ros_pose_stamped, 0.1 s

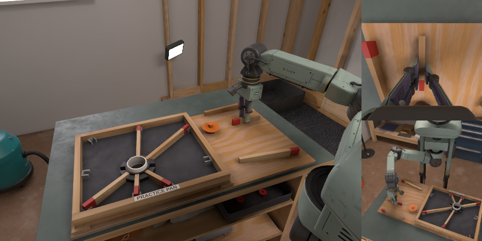R 681 -266 38, 0 0 -100, -97 25 0, 11. Base. Camera 157 365 545, 71 -45 -55, -55 -83 -3
pose: {position: {x: 0.6807, y: -0.2663, z: 0.0381}, orientation: {x: 0.612, y: -0.791, z: 0.000, w: 0.000}}
gripper: {position: 0.0109}
base: {forward: 0.0000, left: 0.0000, turn_left: 0.000}

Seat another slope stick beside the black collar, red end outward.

pose: {position: {x: 0.6807, y: -0.2663, z: 0.0417}, orientation: {x: 0.612, y: -0.791, z: 0.000, w: 0.000}}
gripper: {position: 0.0002}
base: {forward: -0.0002, left: -0.0001, turn_left: 0.000}
